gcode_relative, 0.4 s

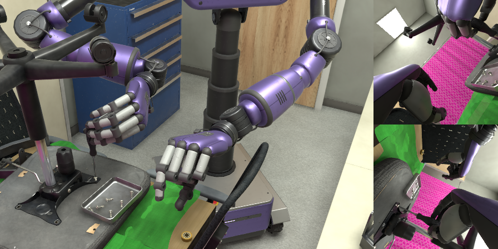R 535 -648 912, 22 -95 -23, 98 21 6, 26, tips 26 55 218, 36 106 219, 7 108 218, -21 102 213, -48 106 191. L 812 -475 846, 55 -51 -66, -27 64 -72, 45, tips 27 -33 218, 27 -132 220, 11 -76 130, -17 -70 116, -37 -68 104. Camera 1647 -705 1605, -81 26 -52, 29 96 2

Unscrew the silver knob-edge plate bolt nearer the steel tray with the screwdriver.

T1 G91 G1 X-2.1 Y-3.2 Z-1.2 A-0.4 B-0.1 C17.0 S10.8
T2 G91 G1 X0.2 Y0.0 Z0.0
